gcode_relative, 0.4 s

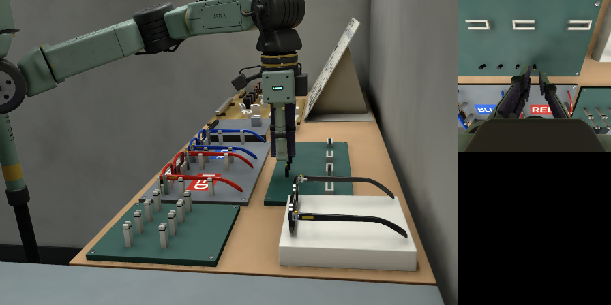R 810 -15 863, 0 0 -100, 1 -100 0, 16. Camera 903 -825 1119, -22 93 -30, 98 21 -7

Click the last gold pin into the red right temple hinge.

G91 G1 X-0.8 Y-0.7 Z-11.8
